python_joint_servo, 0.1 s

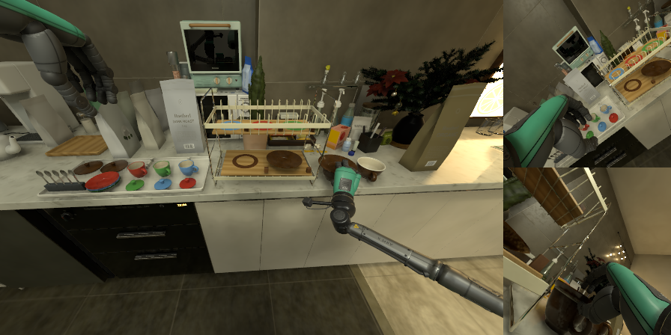R joints 41 49 -59 90 -58 -65 113, 650 -331 82, 85 -36 -38, 35 -14 93, 22, tips 15 28 124, 23 66 125, 6 65 125, -10 40 66, -21 39 59. L joints 141 73 -88 122 89 -90 48, 421 250 399, 17 1 -99, -99 1 -17, 30, tips 15 -24 125, 21 -69 125, 4 -69 125, -12 -70 122, -27 -72 109. Torso joints 261. Base. Head 0 30. Camera 138 0 471, 81 0 -59, 0 -100 0
right.servo_j([0.709, 0.852, -1.037, 1.573, -1.019, -1.130, 1.979])
right.gripper.move(0.022)
right.move_thumb(0.015, 0.028, 0.124)
right.move_index(0.023, 0.066, 0.125)
right.move_middle(0.006, 0.065, 0.125)
right.move_ring(-0.010, 0.040, 0.066)
right.move_little(-0.021, 0.039, 0.059)
left.servo_j([2.454, 1.275, -1.543, 2.129, 1.555, -1.570, 0.844])
left.gripper.move(0.030)
left.move_thumb(0.015, -0.024, 0.125)
left.move_index(0.021, -0.069, 0.125)
left.move_middle(0.004, -0.069, 0.125)
left.move_ring(-0.012, -0.070, 0.122)
left.move_little(-0.027, -0.072, 0.109)
torso.move(0.261)
base.move(0.000, 0.000, 0.000)
head.move(0.001, 0.519)

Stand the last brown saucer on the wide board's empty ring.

right.servo_j([0.731, 0.820, -1.036, 1.497, -1.036, -1.092, 2.009])
left.move_index(0.022, -0.069, 0.125)
left.move_little(-0.028, -0.072, 0.109)
head.move(0.002, 0.521)
